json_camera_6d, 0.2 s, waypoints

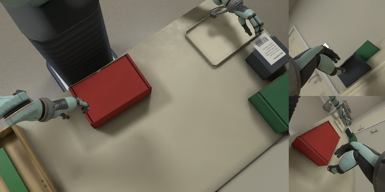R -217 53 823, 9 42 90, 88 -46 12, 40, tips 13 13 104, 17 66 105, 3 65 105. L 416 -241 999, 50 81 31, -32 -16 93, 27, tips 13 -20 105, 18 -59 105, 3 -59 105. Base. Camera 966, 1 -29 -96
{"right": {"position": [-0.217, 0.053, 0.823], "rotation": [-0.464, -0.782, 0.416, 0.881, -0.458, 0.123], "gripper": 0.040, "thumb": [0.013, 0.013, 0.104], "index": [0.017, 0.066, 0.105], "middle": [0.003, 0.065, 0.105]}, "left": {"position": [0.416, -0.241, 0.999], "rotation": [-0.805, 0.566, -0.179, -0.322, -0.162, 0.933], "gripper": 0.027, "thumb": [0.013, -0.020, 0.105], "index": [0.018, -0.059, 0.105], "middle": [0.003, -0.059, 0.105]}, "base": [0.000, 0.000, 0.000]}

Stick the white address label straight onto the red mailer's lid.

{"right": {"position": [-0.217, 0.053, 0.823], "rotation": [-0.461, -0.784, 0.415, 0.882, -0.455, 0.122], "gripper": 0.040, "thumb": [0.013, 0.013, 0.104], "index": [0.018, 0.065, 0.106], "middle": [0.003, 0.066, 0.105]}, "left": {"position": [0.433, -0.218, 0.997], "rotation": [-0.803, 0.568, -0.179, -0.325, -0.165, 0.931], "gripper": 0.026, "thumb": [0.013, -0.020, 0.105], "index": [0.018, -0.059, 0.105], "middle": [0.003, -0.060, 0.105]}, "base": [0.000, 0.000, 0.000]}
